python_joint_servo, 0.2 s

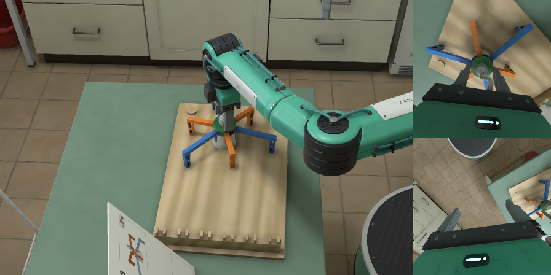R joints 106 17 -85 101 -74 96 -95, 497 20 1118, 0 0 -100, 0 100 0, 110. L joints 90 51 -94 86 90 -86 80, 655 348 939, 0 0 -100, -70 72 0, 54. Torso joints 617. Camera 193 1358 2032, 31 -62 -72, -90 -42 -3
right.servo_j([1.842, 0.293, -1.487, 1.758, -1.286, 1.678, -1.650])
right.gripper.move(0.110)
left.servo_j([1.570, 0.882, -1.640, 1.507, 1.570, -1.502, 1.397])
left.gripper.move(0.054)
torso.move(0.617)

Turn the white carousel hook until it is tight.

left.servo_j([1.569, 0.881, -1.640, 1.505, 1.571, -1.502, 1.395])
left.gripper.move(0.014)
